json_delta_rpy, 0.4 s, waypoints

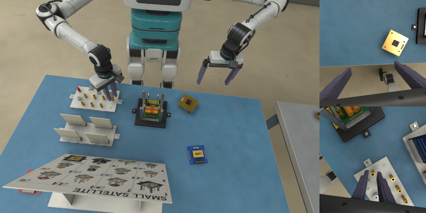R 487 -216 899, 0 0 -100, 71 -71 0, 24. L 449 269 989, 0 0 -100, 0 -100 0, 128. Base. Camera 959 -50 1603, -51 8 -86, 2 100 8

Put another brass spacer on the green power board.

{"right": {"position": {"x": -0.3, "y": -0.1, "z": -8.5}, "rotation": {"roll": 0.0, "pitch": -0.1, "yaw": 0.0}, "grip": 0.00}, "left": {"position": {"x": -0.1, "y": -0.2, "z": 0.1}}, "base": {"forward": 0.0, "left": -0.1, "turn_left": 0.0}}
